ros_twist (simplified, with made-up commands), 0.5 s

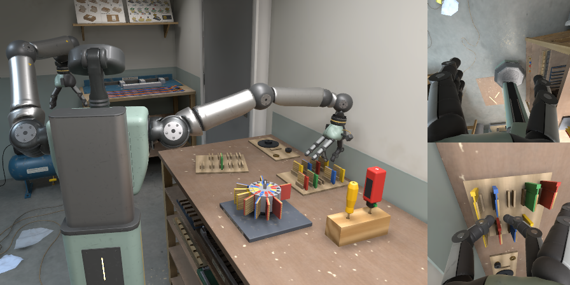R 171 -887 110, -3 13 -99, -25 96 13, 15, tips 0 -17 145, 23 103 129, 0 16 147, -23 103 129. L 606 237 278, 0 0 -100, 0 -100 0, 126, tips 0 76 145, 23 -74 147, 0 -74 147, -23 -74 147. Base. Camera -1082 -242 678, 93 -12 -35, -13 -99 -1

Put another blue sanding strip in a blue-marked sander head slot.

right_twist: {linear: {x: 0.002, y: 0.004, z: -0.022}, angular: {x: 0.00, y: 0.00, z: 0.00}}
right_gripper: {position: 0.016}
right_thumb: {thumb_x: 0.000, thumb_y: 0.000, thumb_z: 0.000}
right_index: {index_x: 0.000, index_y: 0.000, index_z: 0.000}
right_middle: {middle_x: 0.000, middle_y: 0.000, middle_z: 0.000}
right_ring: {ring_x: 0.000, ring_y: 0.000, ring_z: 0.000}
left_twist: {linear: {x: 0.000, y: 0.000, z: 0.000}, angular: {x: 0.00, y: 0.00, z: 0.00}}
left_gripper: {position: 0.126}
left_thumb: {thumb_x: 0.000, thumb_y: 0.000, thumb_z: 0.000}
left_index: {index_x: 0.000, index_y: 0.000, index_z: 0.000}
left_middle: {middle_x: 0.000, middle_y: 0.000, middle_z: 0.000}
left_ring: {ring_x: 0.000, ring_y: 0.000, ring_z: 0.000}
cmd_vel: {linear: {x: 0.000, y: 0.000}, angular: {z: 0.000}}
